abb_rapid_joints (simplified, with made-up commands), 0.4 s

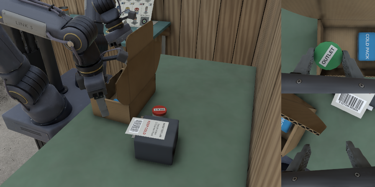R joints -5 3 1 108 -12 68 -27, 375 -208 141, 3 16 -99, 61 -78 -11, 68. L joints -11 -2 36 125 -35 60 57, 318 87 157, 41 1 -91, -7 -100 -4, 52. Torso joints 388. Base. Camera 719 -659 525, -37 76 -54, 91 41 -4
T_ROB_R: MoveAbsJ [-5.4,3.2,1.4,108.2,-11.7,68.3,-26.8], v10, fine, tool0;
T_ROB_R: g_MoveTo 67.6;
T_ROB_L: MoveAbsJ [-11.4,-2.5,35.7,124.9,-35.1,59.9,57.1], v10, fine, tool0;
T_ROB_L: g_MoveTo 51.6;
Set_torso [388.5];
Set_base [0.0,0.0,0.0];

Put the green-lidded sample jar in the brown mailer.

T_ROB_R: MoveAbsJ [4.3,13.2,-2.6,96.8,-6.0,68.8,-60.0], v300, fine, tool0;
T_ROB_R: g_MoveTo 71.6;
T_ROB_L: MoveAbsJ [-16.5,9.9,39.4,121.2,-37.2,62.7,72.8], v200, fine, tool0;
T_ROB_L: g_MoveTo 47.0;
Set_base [0.1,0.0,0.0];
